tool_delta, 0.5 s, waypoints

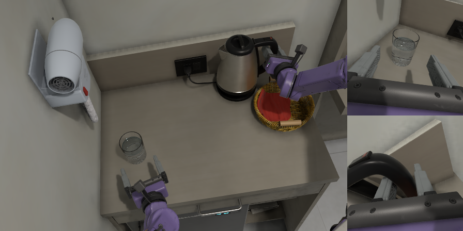R 245 868 851, -13 20 97, 93 35 5, 37. L -203 922 451, -36 21 91, 93 0 37, 94. Camera 1023, -9 82 56, 99 11 0

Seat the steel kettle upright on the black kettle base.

R480509504501502502487 L500499498500500500500
